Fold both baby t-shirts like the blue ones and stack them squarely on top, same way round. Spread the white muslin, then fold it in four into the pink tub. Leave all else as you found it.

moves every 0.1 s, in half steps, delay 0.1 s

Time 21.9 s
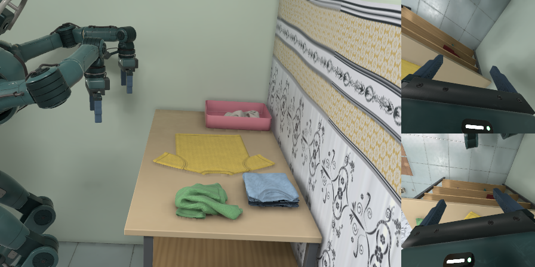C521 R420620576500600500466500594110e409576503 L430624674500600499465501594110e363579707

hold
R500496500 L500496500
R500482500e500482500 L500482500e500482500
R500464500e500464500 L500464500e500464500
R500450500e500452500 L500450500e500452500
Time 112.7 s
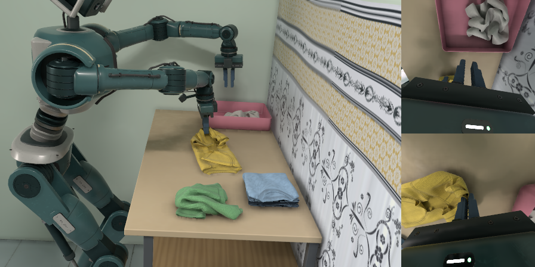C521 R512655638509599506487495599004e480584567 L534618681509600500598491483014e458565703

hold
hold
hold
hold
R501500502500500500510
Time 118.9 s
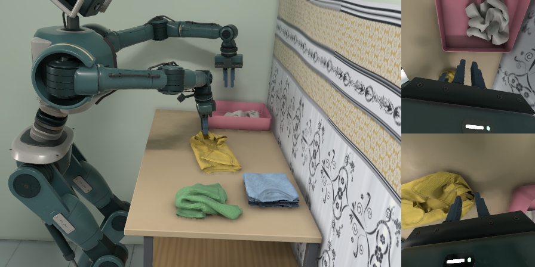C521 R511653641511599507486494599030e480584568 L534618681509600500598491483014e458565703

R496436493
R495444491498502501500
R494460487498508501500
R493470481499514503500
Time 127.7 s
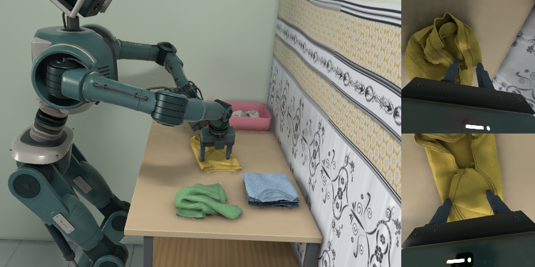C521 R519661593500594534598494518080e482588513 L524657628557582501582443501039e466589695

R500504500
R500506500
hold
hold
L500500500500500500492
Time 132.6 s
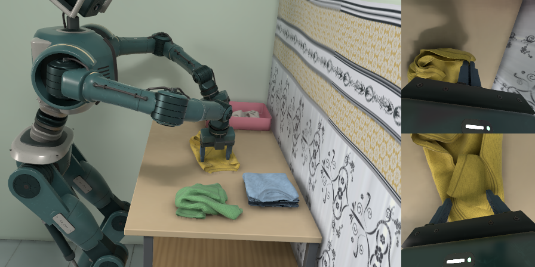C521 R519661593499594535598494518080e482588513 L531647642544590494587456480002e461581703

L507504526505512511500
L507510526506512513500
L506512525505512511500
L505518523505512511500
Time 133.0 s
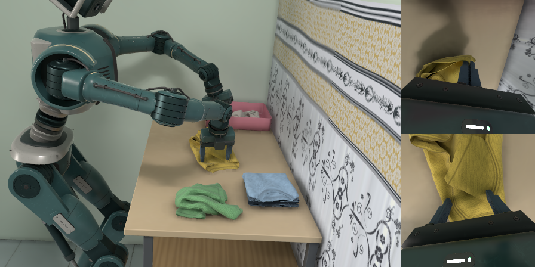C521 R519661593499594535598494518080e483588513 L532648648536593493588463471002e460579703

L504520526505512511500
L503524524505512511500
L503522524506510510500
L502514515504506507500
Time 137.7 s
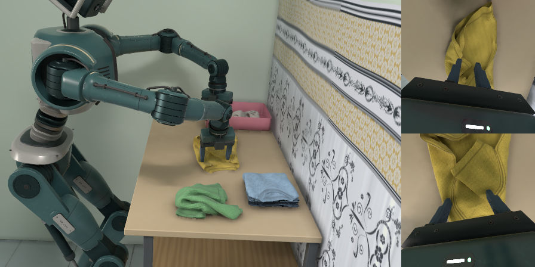C521 R519661593499594535598494518080e483587513 L520644637503600499590497456030e469576692

L475500471502506503500
L491502489501502502500
hold
hold
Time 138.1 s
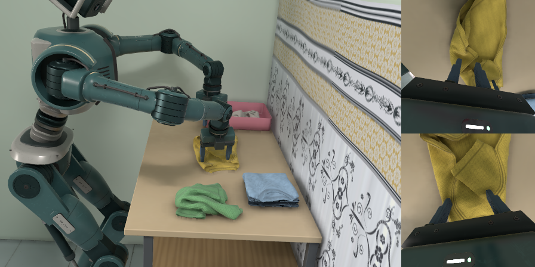C521 R519661593499594535598494518080e483587513 L515644630501600500587500451030e470575689

L501506495496510505500
L502512487491518508500
L504518484489522509500
L503518486489522509500
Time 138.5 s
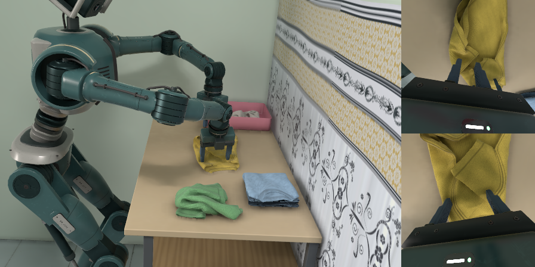C521 R519661593499594535598494518080e483587513 L515645629497600497584501446030e471577688

L503518486492522510500
L503516486492522510500
L502518487489522509500
L501518490489522509500e506512487
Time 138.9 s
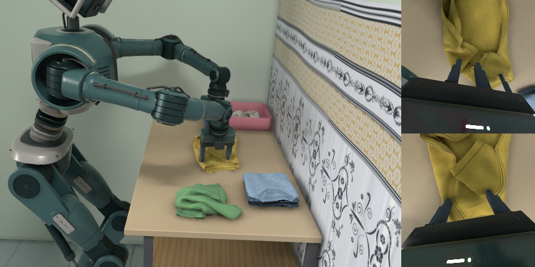C521 R519661593499594535598494518080e483587513 L516649626488599491573502431030e472582685

L502520492489522509500
L503518493491522508500
L501520497490522511500
L501518497492522510500
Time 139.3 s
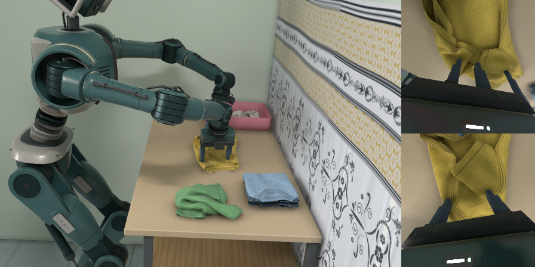C521 R519661593499594535598494518080e483587513 L516653624481597486562501422030e473584683

L502520499494514506500
L502520499
L500520500
L500522500
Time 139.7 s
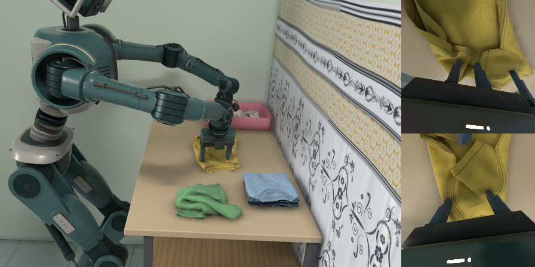C521 R519661593499594535598494518080e483587513 L516657624475596484554500416030e474589680

L500522500
L500520500
L500512500
hold
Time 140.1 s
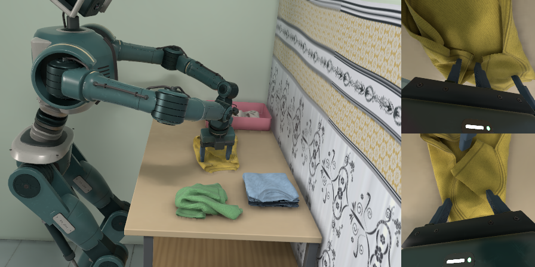C521 R519661593499594535598494518080e483587513 L516661624475596484554500416030e474590680

hold
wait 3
L500502500500500500493
L501502502
hold
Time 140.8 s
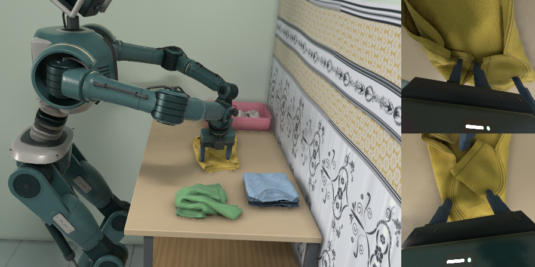C521 R519661593499594535598494518080e483587513 L516662624476596485554500416023e474591680

hold
L500500500500500500497
hold
L500500500500500500495
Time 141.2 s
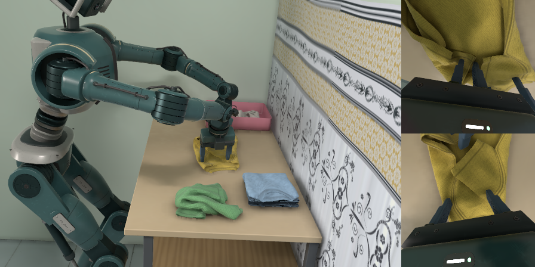C521 R519661593499594535598494518080e483587513 L516662624476596485554500416020e474591680

hold
L500500500500500500494
hold
L499500503
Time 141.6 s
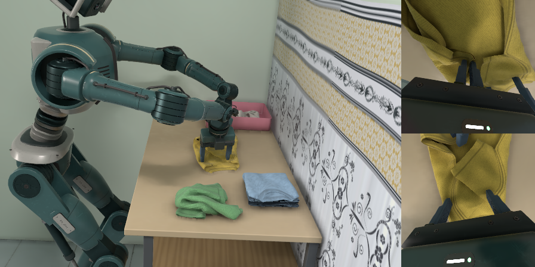C521 R519661593499594535598494518080e483587513 L516662624476596485554500416008e474591680

hold
hold
hold
L502502499500500500497
L500502500
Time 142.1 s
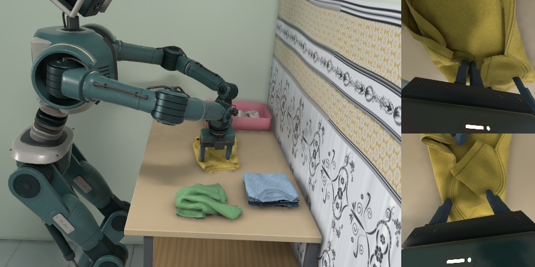C521 R519661593499594535598494518080e483587513 L516661625476596485554500416008e474591680

L500500500
L500500500500500500505
L501500502500500500495
hold
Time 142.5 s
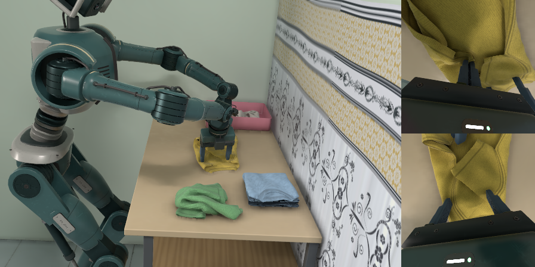C521 R519661593499594535598494518080e483587513 L516661625476596484554500416002e474591680

hold
hold
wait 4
L498488501503494501500
L495474503506488499500
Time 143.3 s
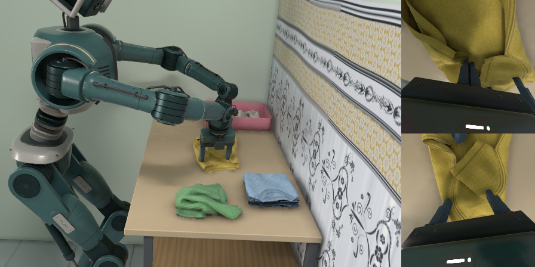C521 R519661593499594535598494518080e483587513 L516661625476596485554500416002e474591680

L491468505509484499500e498474513
L490470506509484499500e498470513
L489474509509486499500
L487478510509486499500
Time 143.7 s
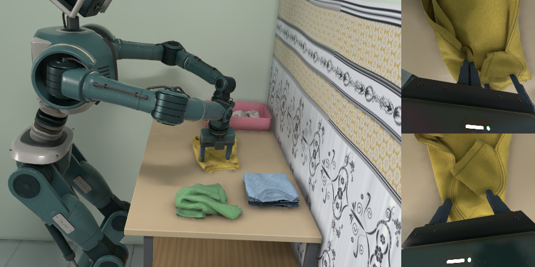C521 R519661593499594535598494518080e483587513 L514655626478597488563504422002e473586683

L487482510509486499500
L486484511507484500500
L484488512508482502500
L482490513509478504500
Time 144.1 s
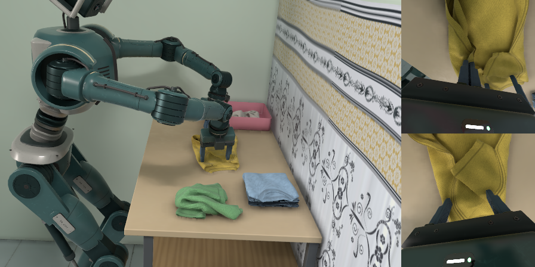C521 R519661593499594535598494518080e483587513 L511651628480597491571509430002e472583686

L480492517509478506500
L476494522509476506500
L473496521509478506500
L475496520508478505500
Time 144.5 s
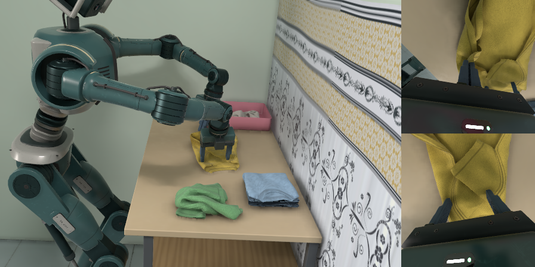C521 R519661593499594535598494518080e483587513 L507650632477597494581515443002e470581689

L483498515505486504500
hold
hold
hold
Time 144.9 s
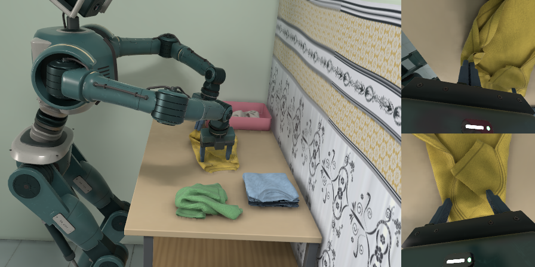C521 R519661593499594535598494518080e483587513 L504649634475597495585519450002e468580692

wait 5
L498500501502498499500
L491502508504490500500
L482502516508482502500
L476502519509478504500
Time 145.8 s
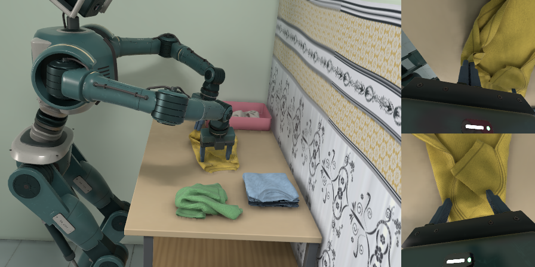C521 R519661593499594535598494518080e483587513 L503649635476597496586519453002e468580693

L476504519510478505500
L475506517510476505500e492492514
L475506517510478505500
L476506515510478505500
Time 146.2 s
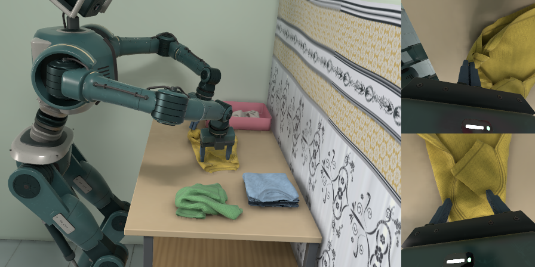C521 R519661593499594535598494518080e483587513 L497650639473596499592525471002e466579696

L478508514509478504500
L478508511507478503500
L477510509507482503500
L477512509507482503500
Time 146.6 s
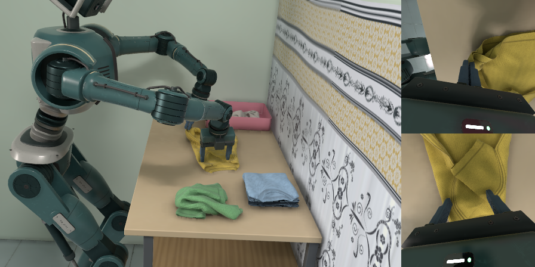C521 R519661593499594535598494518080e483587513 L493652641471596500595529485002e464579698

L479512508505482501500
L481514507504482500500
L481516507505484501500
L481516507505484501500
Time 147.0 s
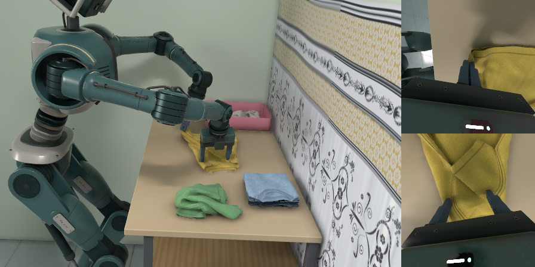C521 R519661593499594535598494518080e483587513 L489654643470595500595530499002e462580701

L482516504504484502500
L488510503503490501500
L496504500
hold
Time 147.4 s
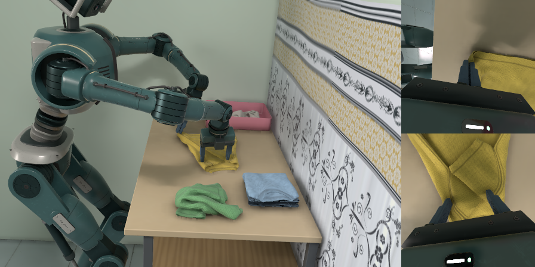C521 R519661593499594535598494518080e483587513 L485657644469595500595531509002e461581702

hold
hold
L507494503500498504500
L512488504501496509500
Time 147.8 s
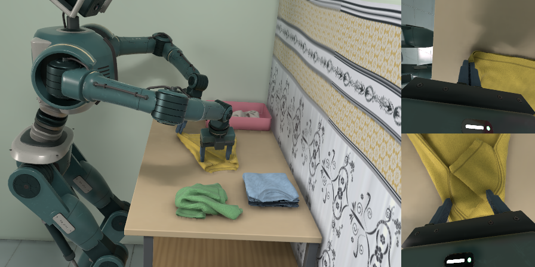C521 R519661593499594535598494518080e483587513 L485657644468595500594532510002e461581702

L518486506502494511500
L518488506504494510500
L518490506504496510500
L518492506501496509500e512494485
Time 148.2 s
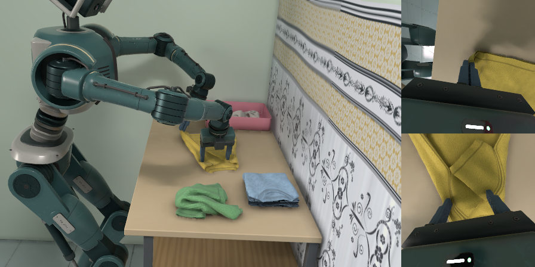C521 R519661593499594535598494518080e483587513 L488654645462593500592537514002e463581700

L519496505501496509500
L522498505502494511500
L522500505500496512500
L522502505498498513500
